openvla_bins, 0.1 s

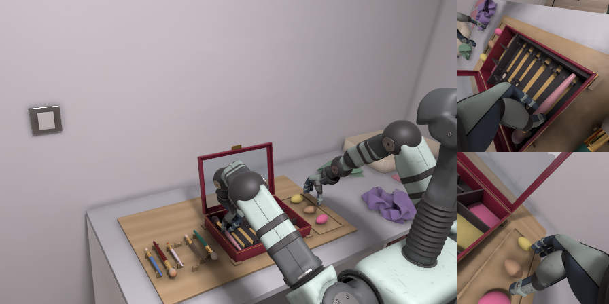R 307 163 1390, -8 89 44, -37 -44 82, 72, tips 13 -3 105, 18 81 105, 3 81 105, -10 83 102. L -5 254 1233, -42 87 27, -74 -16 -65, 5, tips 13 -26 105, 13 -49 105, 5 -38 53, -8 -36 47. Base. Camera 1670, 8 -89 -45

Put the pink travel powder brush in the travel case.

128 128 128 128 128 128 228 128 128 128 128 128 128 128 128 128 128 128 128 128 128 128 128 128 128 17 128 129 128 128 127 128 128 128 128 128 128 128 128 128 128
